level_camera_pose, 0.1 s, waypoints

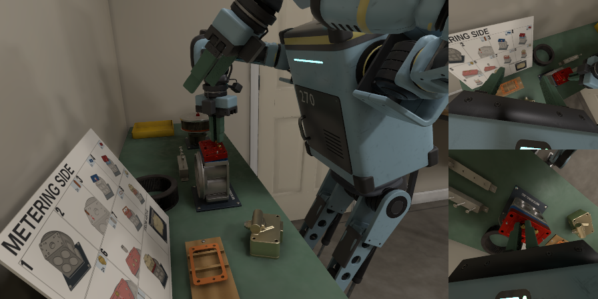R -27 251 785, 0 100 0, 83 0 -55, 9. L -38 59 507, -61 76 23, 36 0 93, 75. Base. Camera 1276, -1 35 94, 100 3 0
R493563446500600500583500445009 L490515377439576523536500593075 B500500500

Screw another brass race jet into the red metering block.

R494564447500600500583500445000 L491515377
